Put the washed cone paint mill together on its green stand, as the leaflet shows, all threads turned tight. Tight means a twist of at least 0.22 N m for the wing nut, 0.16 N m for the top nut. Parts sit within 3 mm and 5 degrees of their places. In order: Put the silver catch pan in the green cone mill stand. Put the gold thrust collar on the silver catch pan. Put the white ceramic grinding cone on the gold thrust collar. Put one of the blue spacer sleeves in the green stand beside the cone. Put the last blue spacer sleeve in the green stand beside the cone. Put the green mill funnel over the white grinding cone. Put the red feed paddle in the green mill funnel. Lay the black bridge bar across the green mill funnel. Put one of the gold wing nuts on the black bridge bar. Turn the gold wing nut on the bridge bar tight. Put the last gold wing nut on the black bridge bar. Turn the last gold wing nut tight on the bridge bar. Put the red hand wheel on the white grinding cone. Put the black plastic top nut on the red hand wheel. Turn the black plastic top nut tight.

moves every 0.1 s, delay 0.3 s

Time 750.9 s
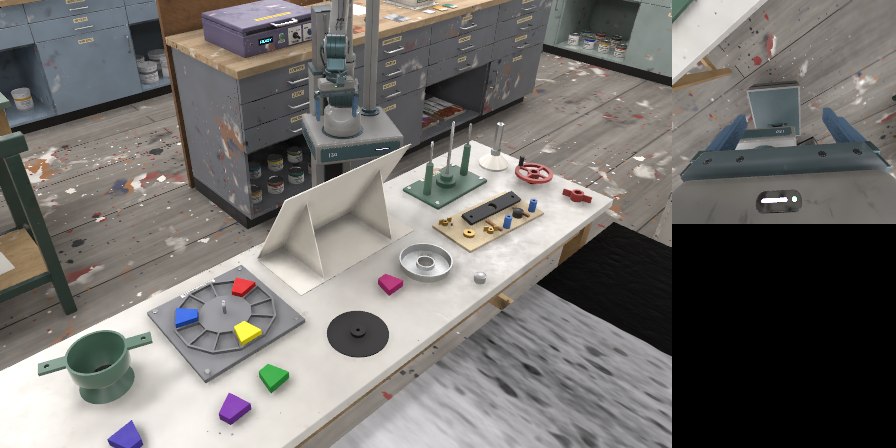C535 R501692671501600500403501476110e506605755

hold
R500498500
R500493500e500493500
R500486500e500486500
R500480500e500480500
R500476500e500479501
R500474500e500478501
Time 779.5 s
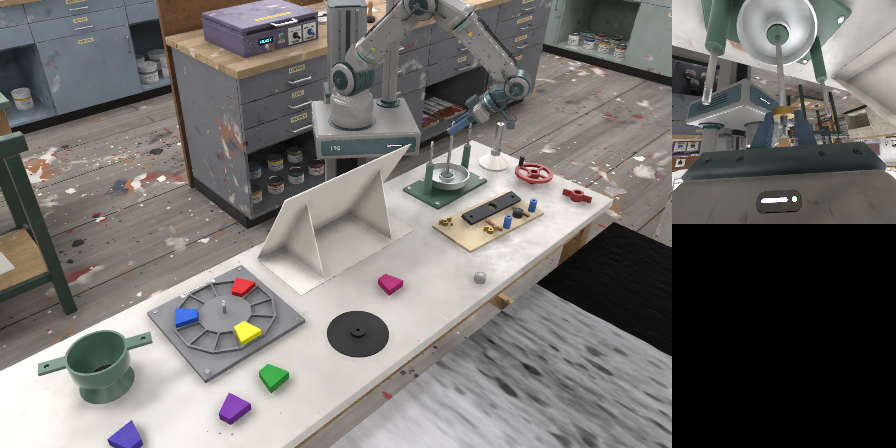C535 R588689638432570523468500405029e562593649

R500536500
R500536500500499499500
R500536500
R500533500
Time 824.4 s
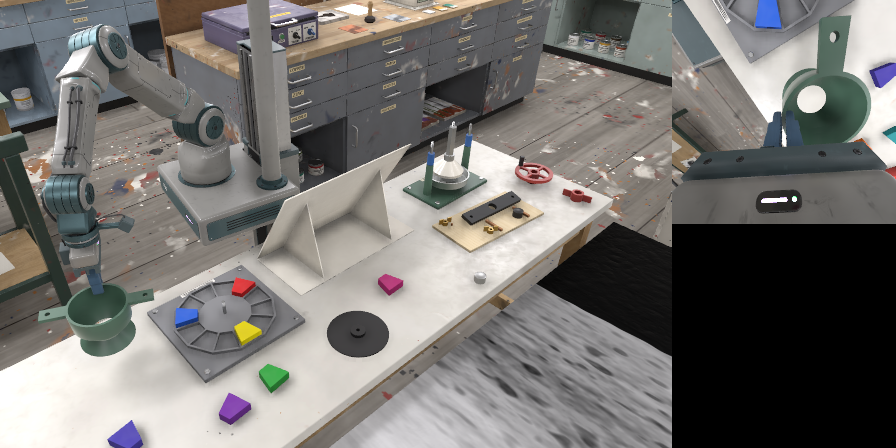C535 R379692467500600499531499405005e375593546

R511454535499509500500
R510454536498509500500
R510454537498510500500
R510455537498510500500
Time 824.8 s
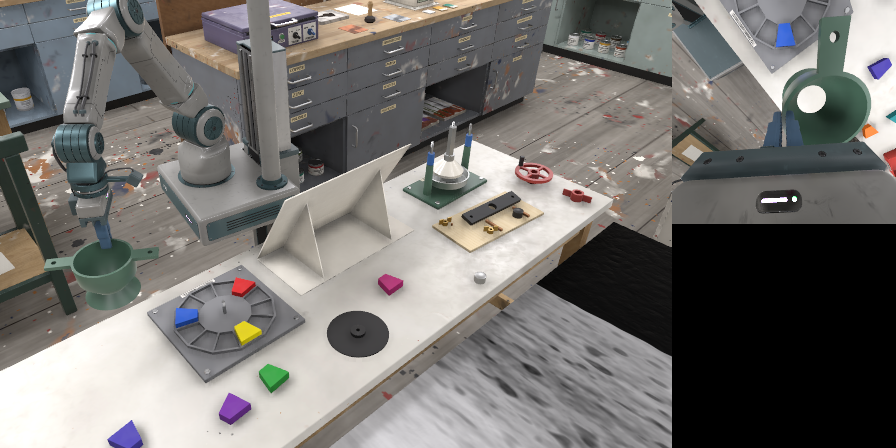C535 R383674481500600498519498402005e382580563

R511456537499510500500
R511456537499509500500
R511456538498510500500
R510458538498510499500
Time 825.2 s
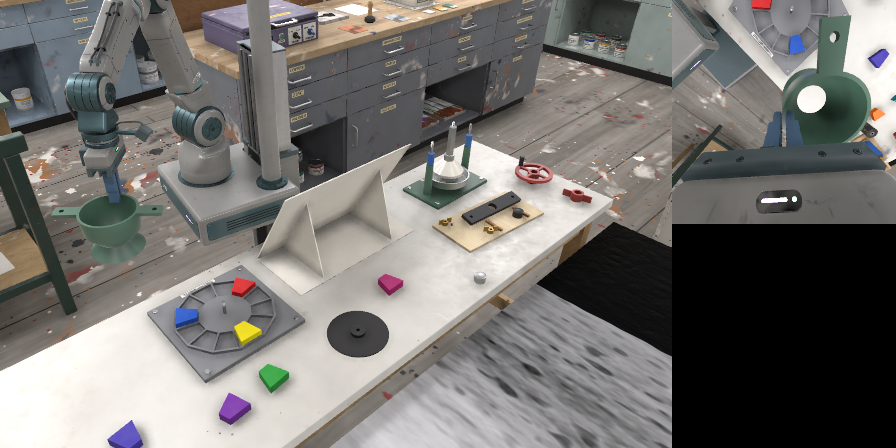C535 R387656496500600497505497400005e395571582

R509464533498507499500
R507471526499505500500
R505480517
R503487511
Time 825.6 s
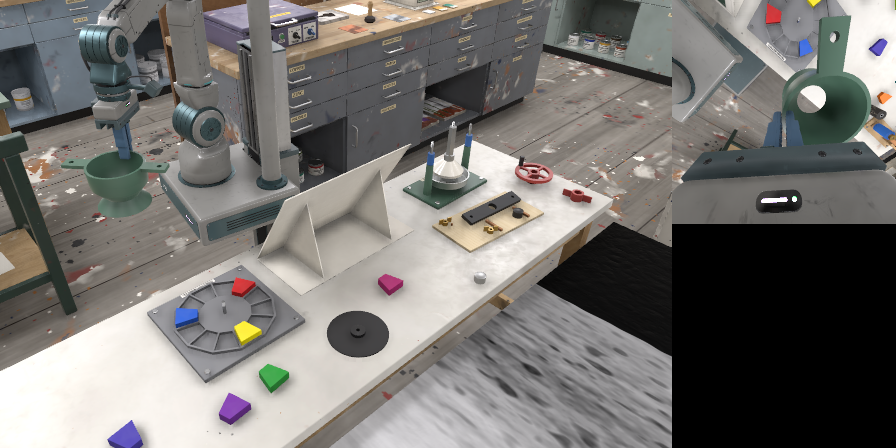C535 R391639512500600496492496400005e411568600

R501493505
hold
R500498500
hold
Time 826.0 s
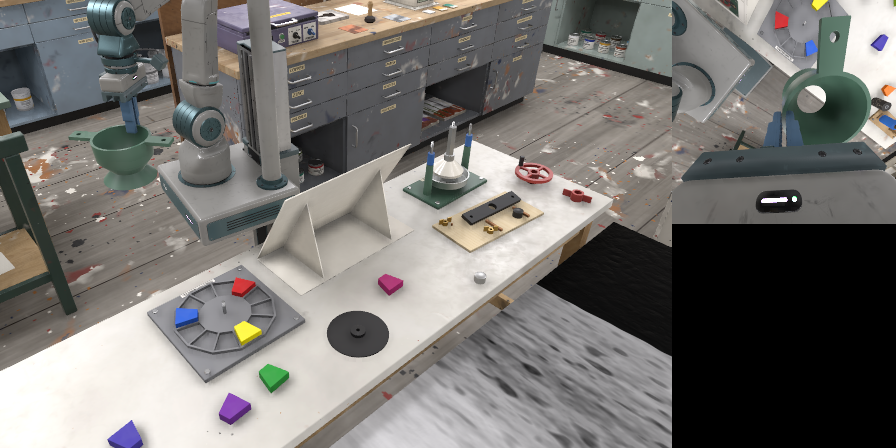C535 R393630520499600496487496401005e418569608

R500498500498500500500
B496500502
B490500504
R501498501 B483500507
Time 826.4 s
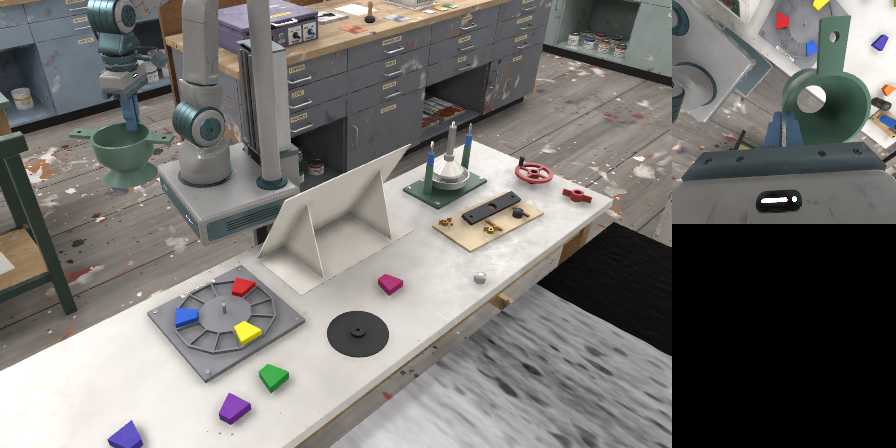C535 R393630521499600496487496401005e419569608

B475500511
B468500514
B461499516
B455499519
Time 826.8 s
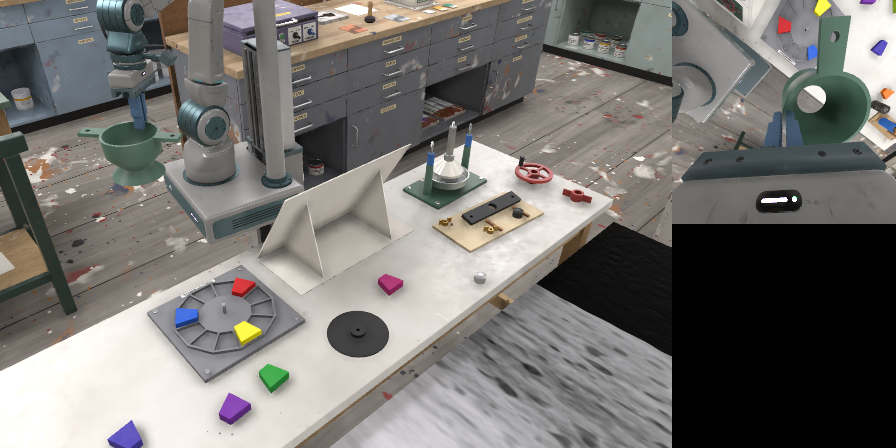C535 R398630523500600495488495401005e422569611

B449499520
B444499521
B439499524
B435498527
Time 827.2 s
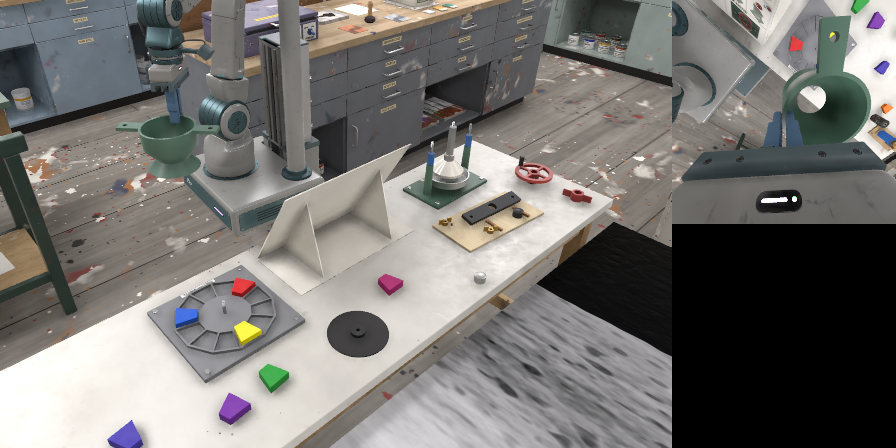C535 R417630531500600495494495400005e435569619

B431498529
B428498529
B426498528
B425498530
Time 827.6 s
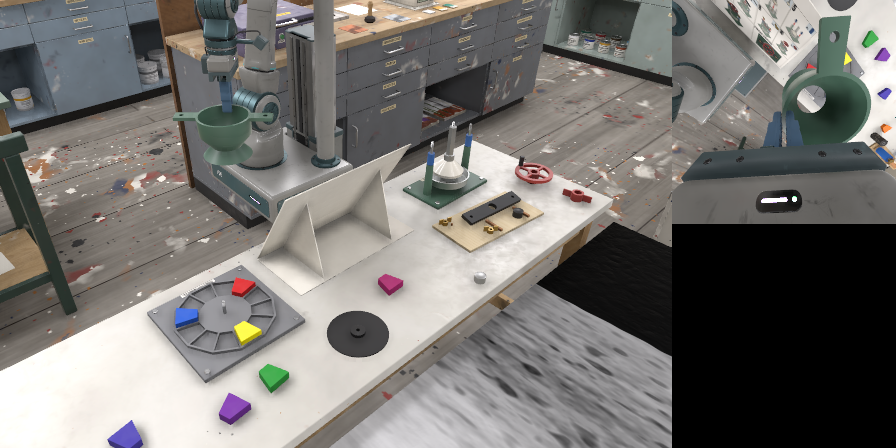C535 R444630546500600495501495400005e455569635

B425498531
B425498530
B426498530
B427498529
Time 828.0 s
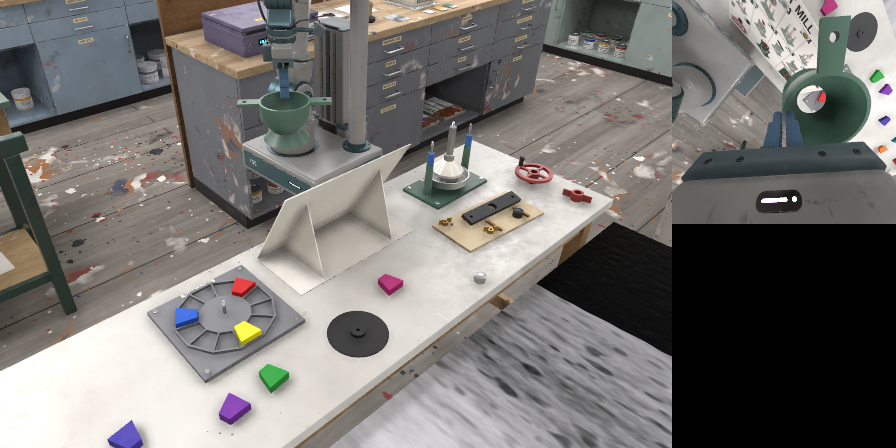C535 R474630567501600495509495401005e477569656

B430498528
B433498527
B436498525
B441498523
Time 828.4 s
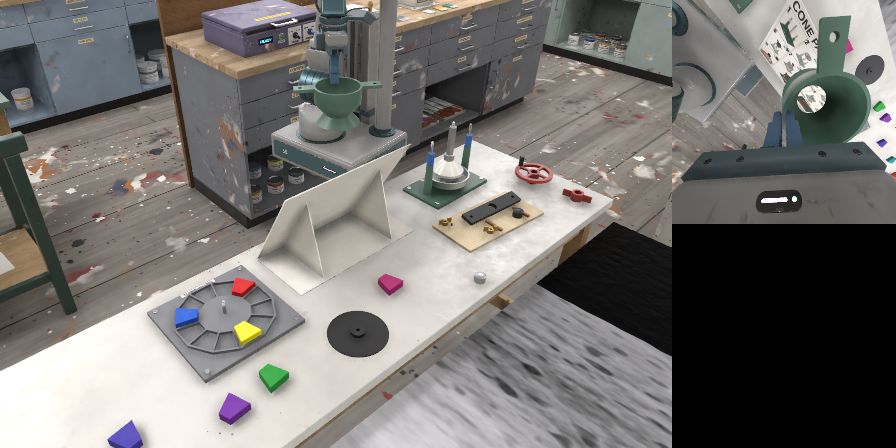C535 R503630590501600495518495402005e498569679

B446499521
B452499518
B457499516
B464499515
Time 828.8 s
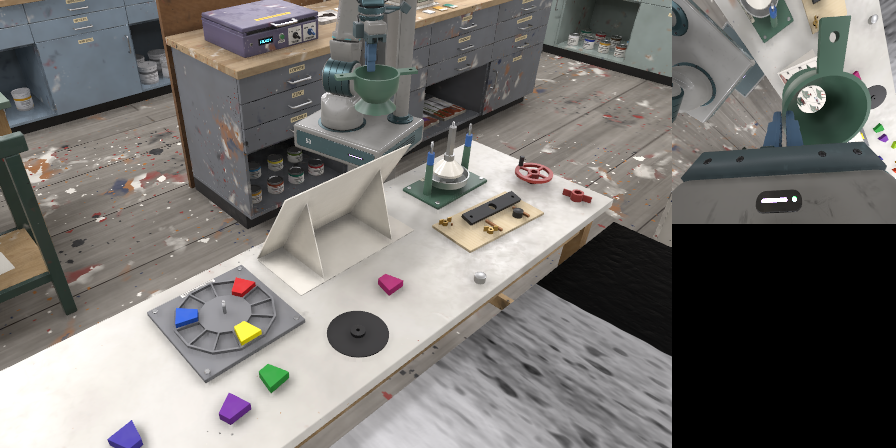C535 R526630611501600495525495403005e515569700

B471499511
B478499508
B485500505
hold
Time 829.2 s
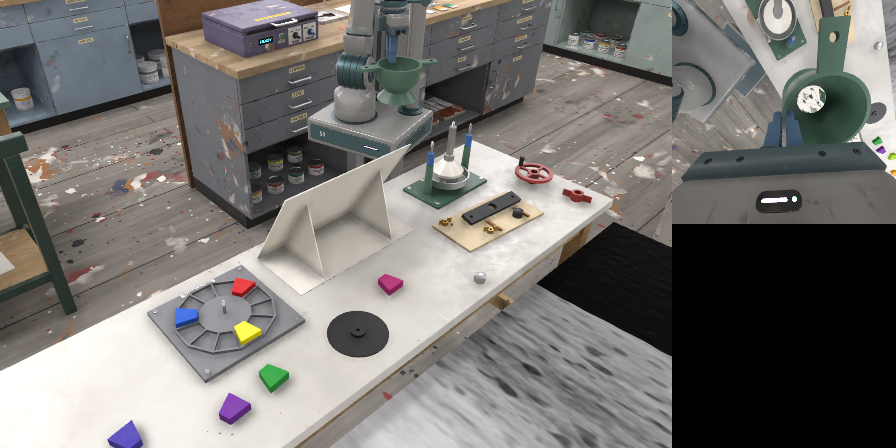C535 R540630626502600495530495405005e526569715

R499499499 B498500506
B500500519
B500500538
R502498502 B501500554
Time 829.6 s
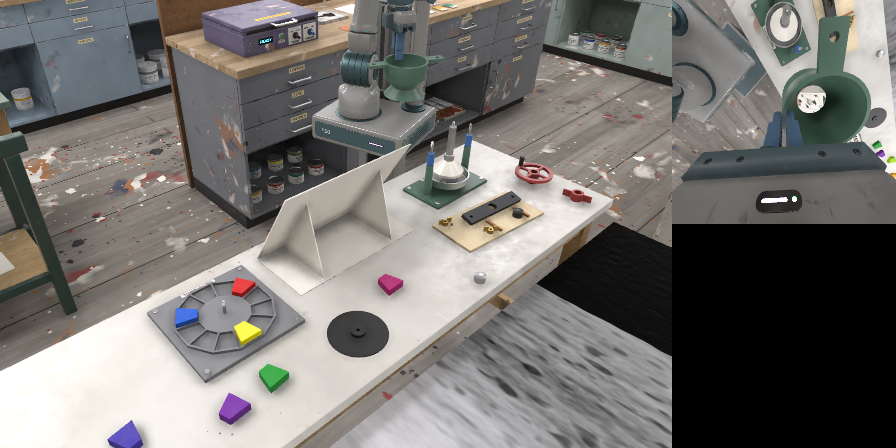C535 R544630631502600495531495405005e529569721

B500500565
R501498500 B500500571
B500500573
B500500571
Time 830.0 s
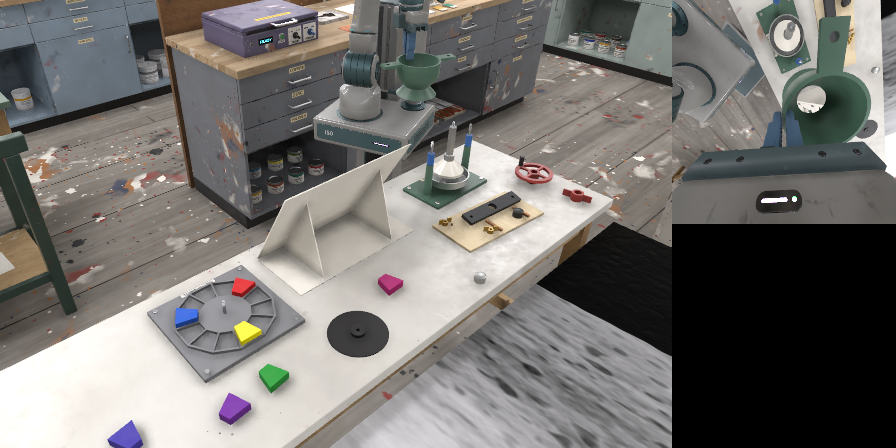C535 R554630633502600495541495409005e529569721

B500500564
B500500554
B500500539
R499499499 B500500522
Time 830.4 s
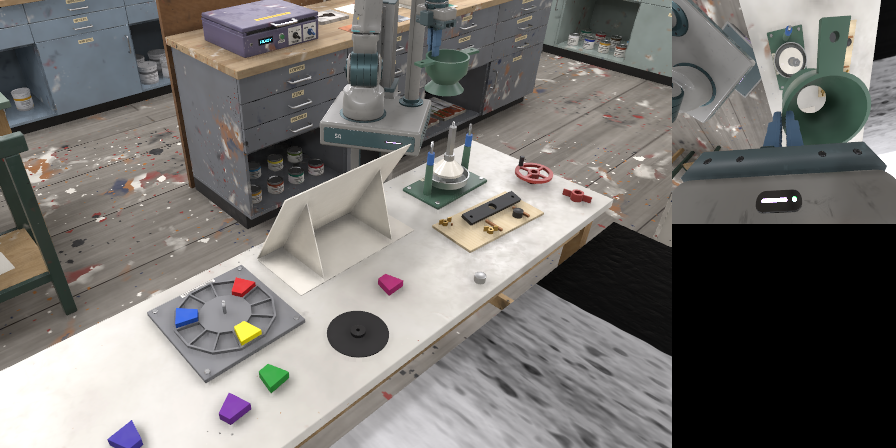C535 R572630640503600496559495419005e530569722

hold
R498499499
hold
R500498500
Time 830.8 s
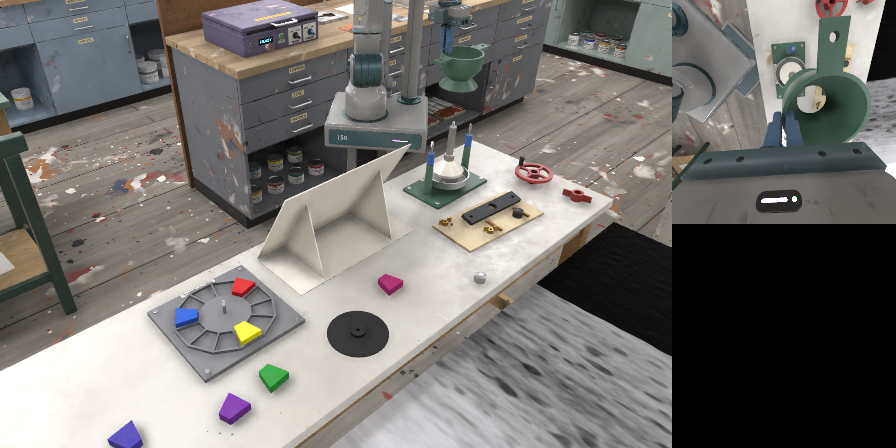C535 R580630645504600496567495426005e530569722

hold
hold
hold
R500493501
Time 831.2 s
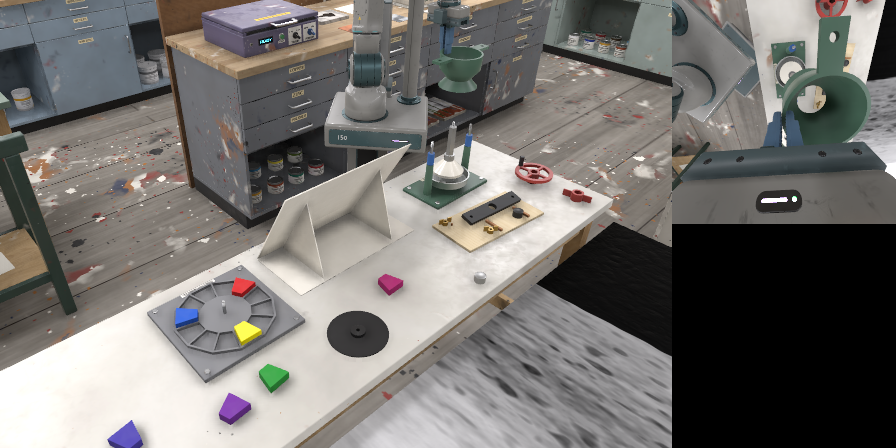C535 R579630645504600496567495426005e530569722

R501492502
R502511503
R503535504
R503548505
R503547505499499499500
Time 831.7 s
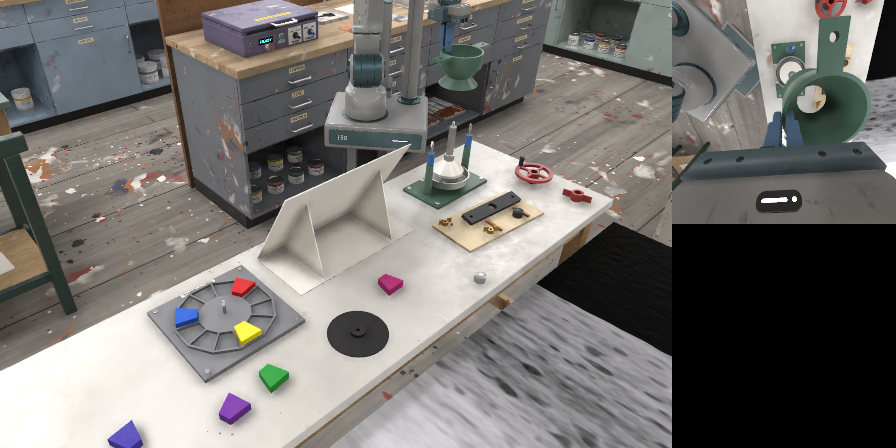C535 R579628645504600496567495426005e530569722

R502540505
R502531503
R501521502
R501512501
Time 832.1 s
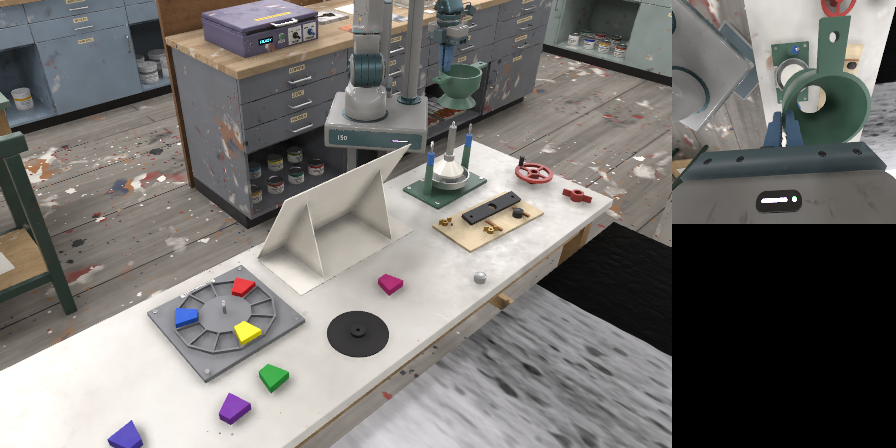C535 R581643646504600496566495425005e530569721

R500505501
hold
hold
hold
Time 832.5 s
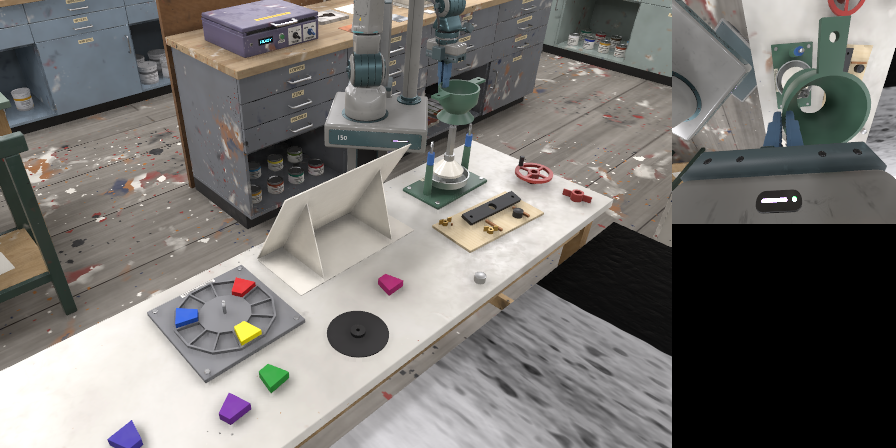C535 R581656648504600496567494426005e530569718

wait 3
R499510499
R497524498
R497535498
R499539499
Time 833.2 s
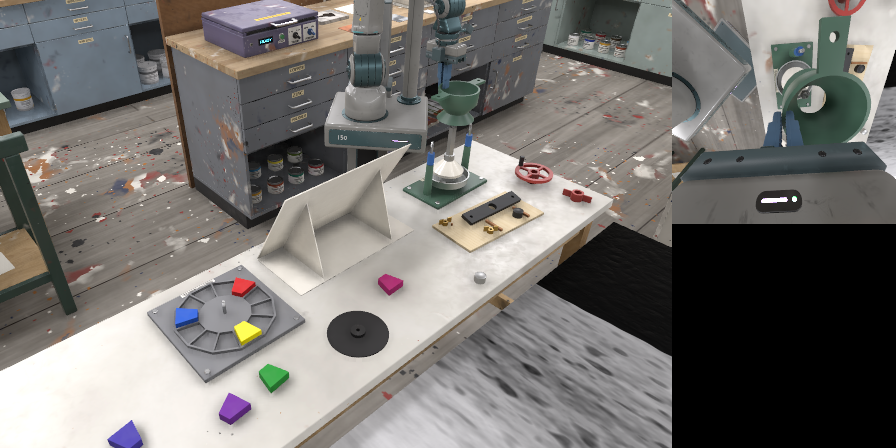C535 R581657648504600496567494426005e530569718

R500541500
R500541500
R500535500
R500527500
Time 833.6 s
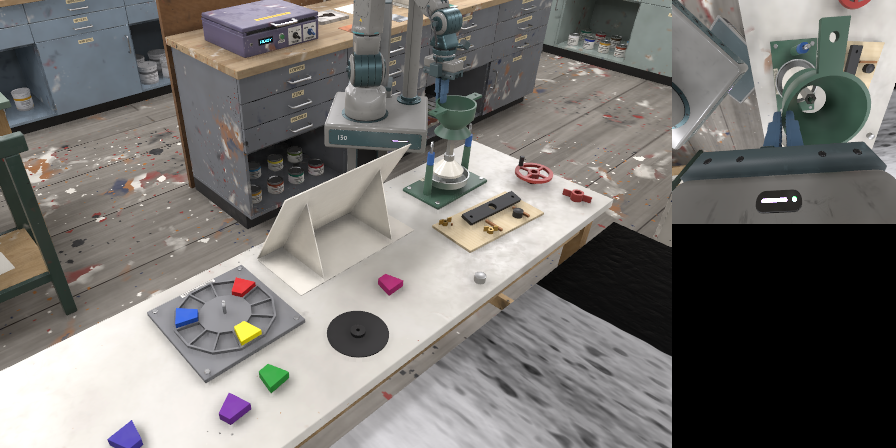C535 R580670647504600496567494426005e531568711

R501518500
R501511501
R500504500
hold
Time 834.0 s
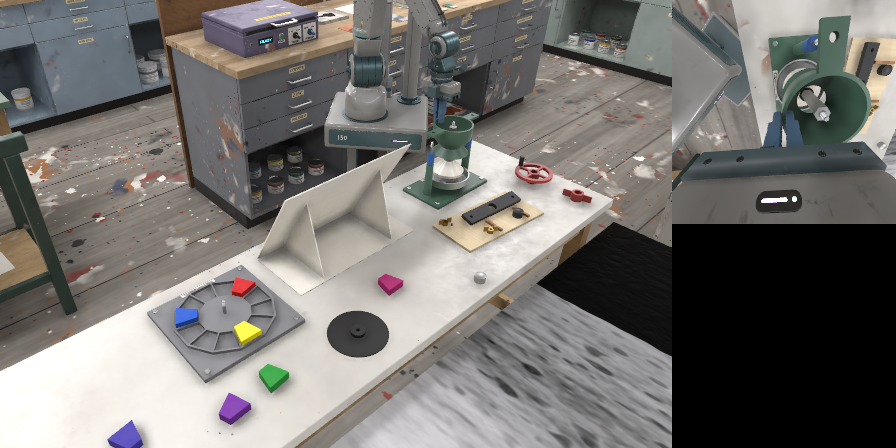C535 R580685647504600496567494426005e532569698

hold
hold
hold
hold
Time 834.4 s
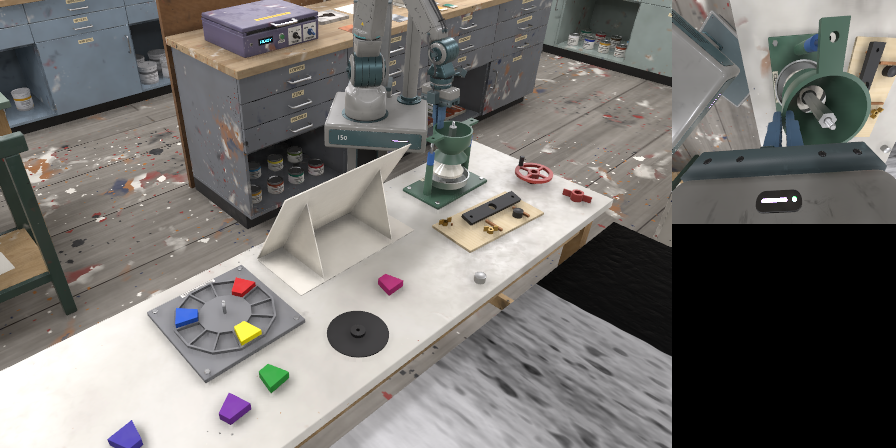C535 R581689647504600496567494426005e533569695

hold
R500501500
R500504501
R500506501
R500505500
hold
R500500500
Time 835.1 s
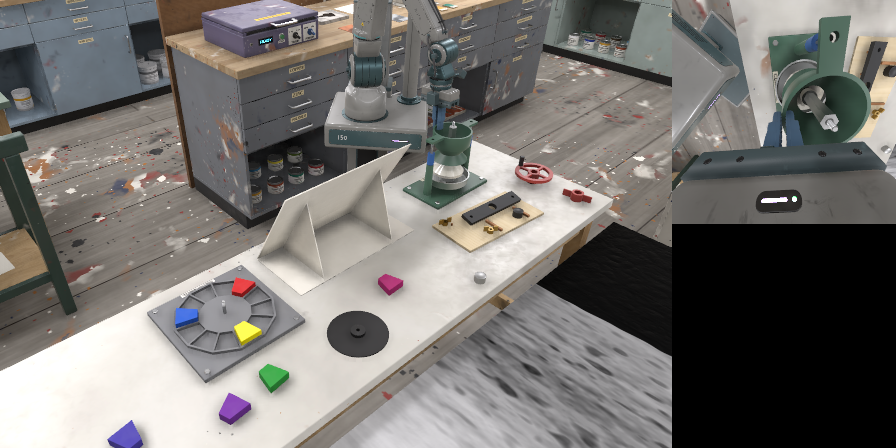C535 R580690648504600496567494426005e533569694

hold
hold
R500503499
R500508499
R500511500
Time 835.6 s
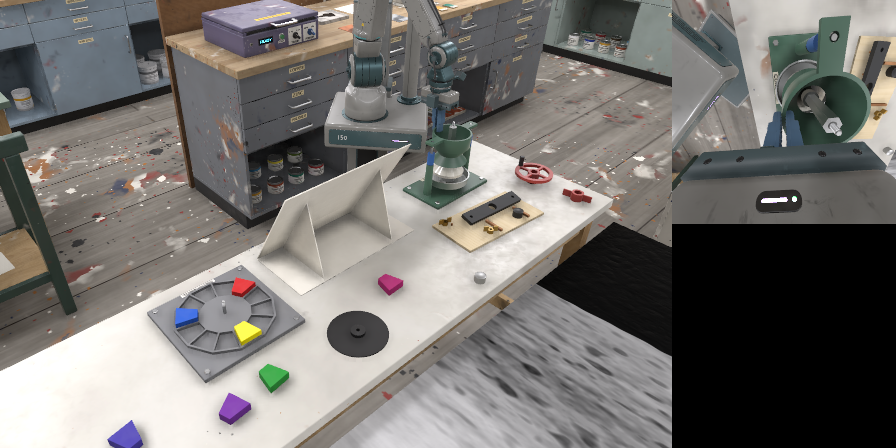C535 R580692648504600496567494426005e533569693

R500511500
R500511500
R500511500
hold
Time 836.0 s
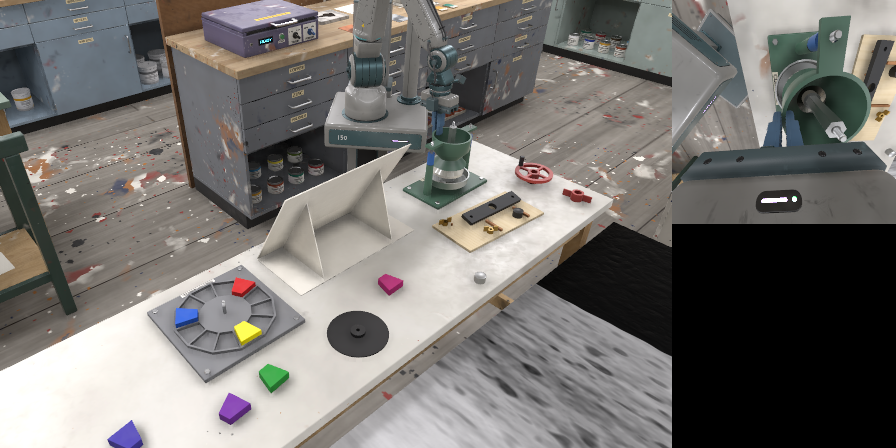C535 R580695647504600496567494426005e534570689

R500501501
hold
hold
R500500500500500501520
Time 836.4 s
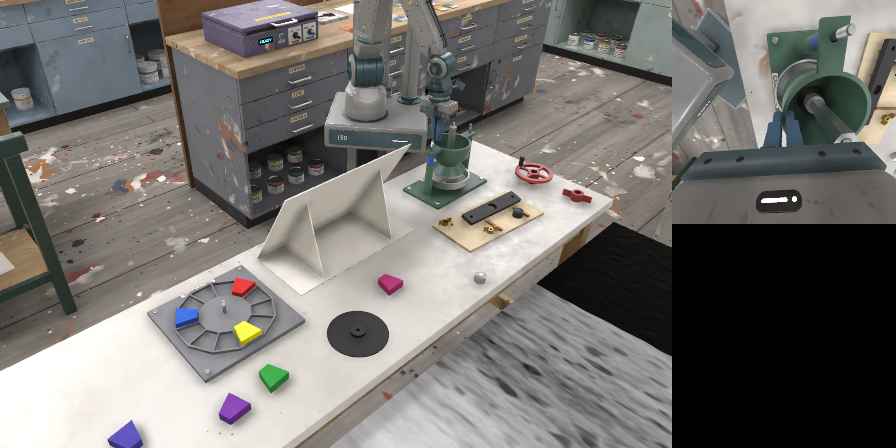C535 R580699647504600496567494426005e535571685

hold
hold
R500500500
hold
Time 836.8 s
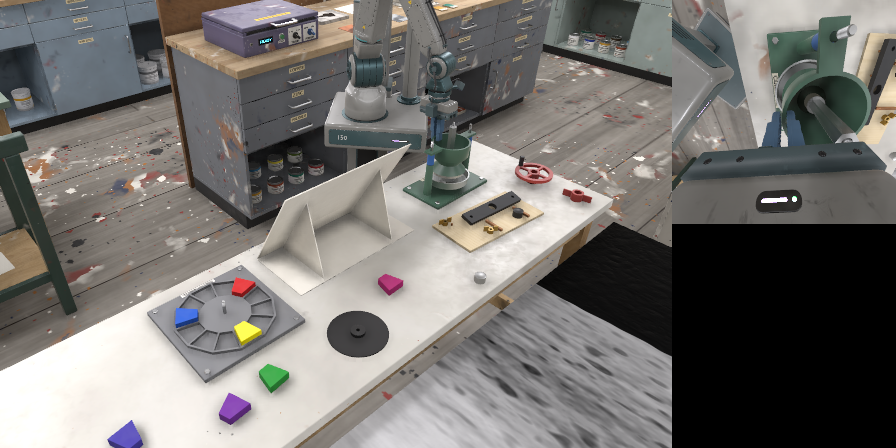C535 R580699648504600496567494426023e535571684

hold
R500486500
R499470500
R499455501
R502448500
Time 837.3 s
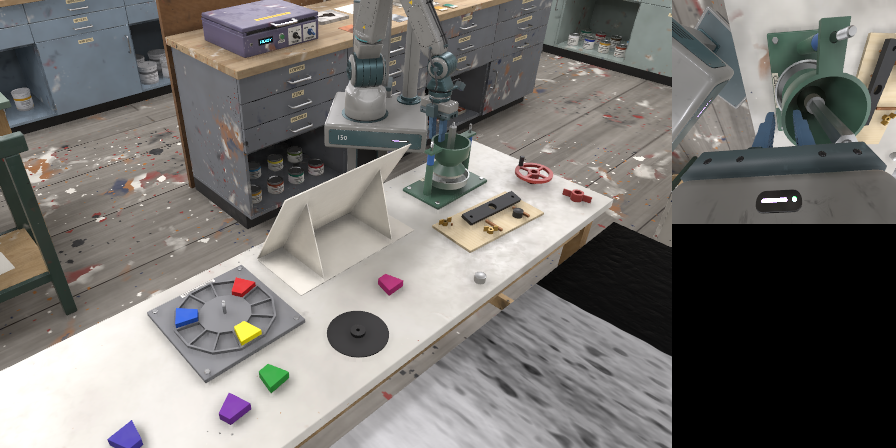C535 R581699648503600496567495426025e535571684

R515449496500497501500
R528457492499494502500
R540476488497489504500
R547494485495485506500
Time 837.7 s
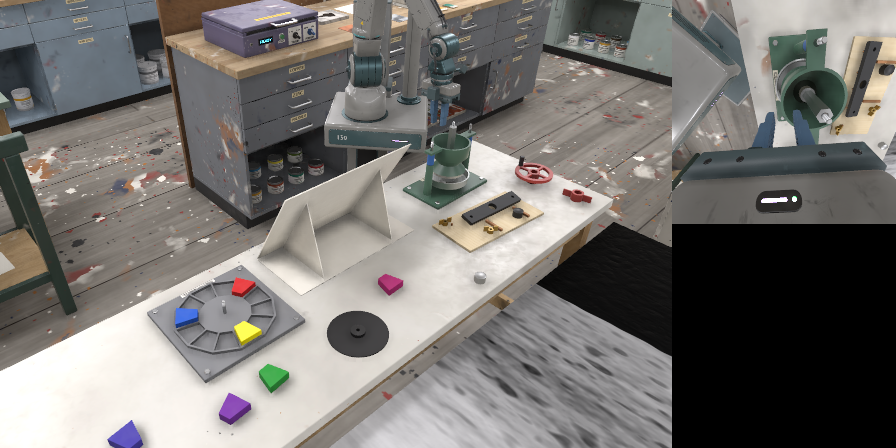C535 R581683647504600495567494426025e532568701

R551509484494483506500
R552518484494482506524
R552522485494482505500
R552524484493482504500
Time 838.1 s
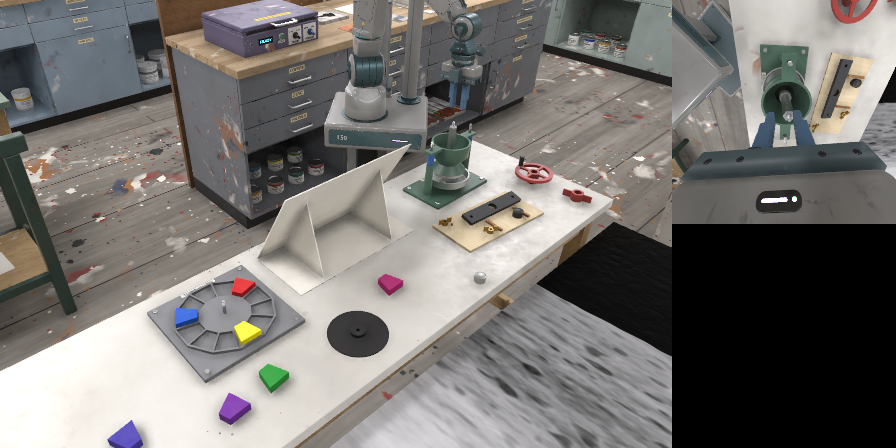C535 R595671643499600491577495437025e534569695

R552525484492482503500
R551526485492482503500
R551526485493482503500
R551527485493482502500
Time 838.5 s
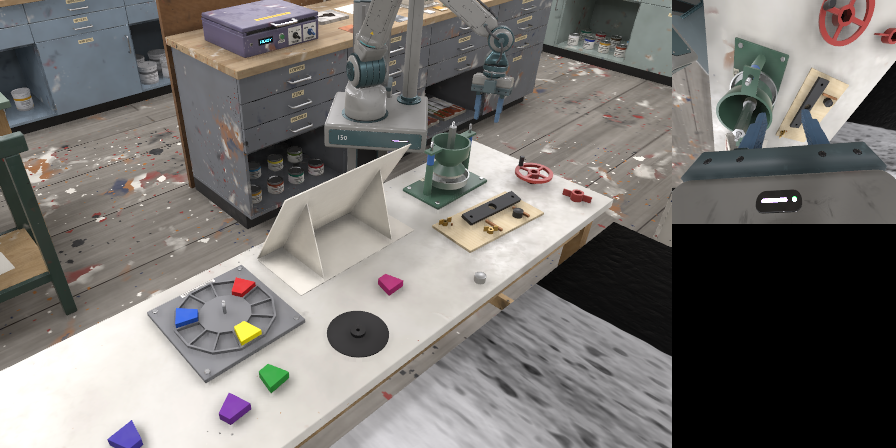C535 R617680637495598482591497459049e547577672

R551527485492482501500
R551528486492482501500
R551528486492482501500
R551529485493483500500
